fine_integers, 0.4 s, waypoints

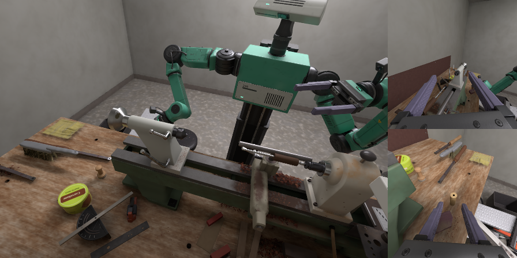R 404 -457 74, 42 -64 -64, -84 -55 0, 45. L 391 104 446, 52 -85 -7, -84 -52 17, 80. Camera 882 -10 660, -72 -28 -64, -41 91 7
40397,-45667,7414,22252,-11992,10463,4546,39125,10420,44594,16995,-7717,14353,8000

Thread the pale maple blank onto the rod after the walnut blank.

40283,-46249,7007,22094,-11902,10653,4546,39092,10445,44599,16980,-7717,14367,8000
